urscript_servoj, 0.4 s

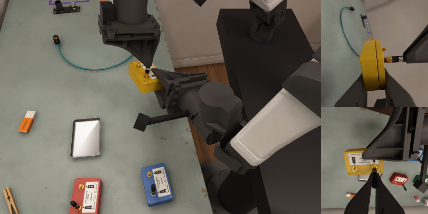R joints 31 29 65 73 83 15, 395 -64 192, 13 23 -96, -30 94 18, 7. L joints 48 30 142 -74 73 -105, 384 -73 130, 42 -90 -13, -15 -21 97, 27. Camera 381 296 559, -2 -56 -83, -100 2 1
servoj([0.5327, 0.4980, 1.1327, 1.2778, 1.4406, 0.2570]) # right
rq_move(230) # right
servoj([0.8399, 0.5264, 2.4797, -1.2944, 1.2808, -1.8374]) # left
rq_move(162) # left

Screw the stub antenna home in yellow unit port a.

servoj([0.4566, 0.3824, 1.3421, 1.1863, 1.4223, 1.0382]) # right
rq_move(255) # right
servoj([0.8404, 0.5264, 2.4797, -1.2906, 1.2680, -1.8353]) # left
rq_move(196) # left
